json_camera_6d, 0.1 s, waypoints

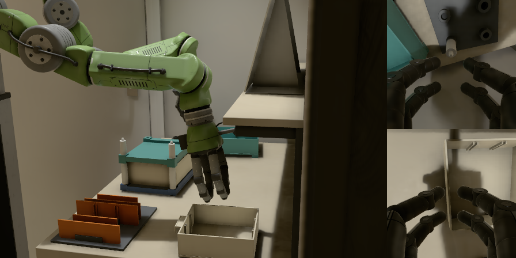R 48 134 961, 22 97 6, -23 12 -96, 14, tips 18 -15 147, 18 15 147, -18 15 146, -18 -15 147. L 2 -41 1596, 12 92 38, -82 -13 56, 27, tips 19 22 146, 18 -21 146, -18 -21 146, -18 21 146. Base. Camera 447, -2 -97 -25
{"right": {"position": [0.048, 0.134, 0.961], "rotation": [0.946, -0.201, -0.255, -0.235, 0.118, -0.965], "gripper": 0.014, "thumb": [0.018, -0.015, 0.147], "index": [0.018, 0.015, 0.147], "middle": [-0.018, 0.015, 0.146], "ring": [-0.018, -0.015, 0.147]}, "left": {"position": [0.002, -0.041, 1.596], "rotation": [-0.560, 0.383, -0.734, -0.819, -0.126, 0.560], "gripper": 0.027, "thumb": [0.019, 0.022, 0.146], "index": [0.018, -0.021, 0.146], "middle": [-0.018, -0.021, 0.146], "ring": [-0.018, 0.021, 0.146]}, "base": [0.000, 0.000, 0.000]}

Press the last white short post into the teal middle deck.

{"right": {"position": [0.049, 0.135, 0.961], "rotation": [0.944, -0.195, -0.268, -0.247, 0.127, -0.961], "gripper": 0.015, "thumb": [0.018, -0.015, 0.147], "index": [0.018, 0.016, 0.147], "middle": [-0.018, 0.015, 0.147], "ring": [-0.018, -0.016, 0.147]}, "left": {"position": [0.002, -0.034, 1.597], "rotation": [-0.561, 0.383, -0.734, -0.819, -0.126, 0.560], "gripper": 0.027, "thumb": [0.019, 0.021, 0.146], "index": [0.018, -0.022, 0.146], "middle": [-0.018, -0.021, 0.146], "ring": [-0.018, 0.020, 0.146]}, "base": [0.001, 0.000, -0.001]}
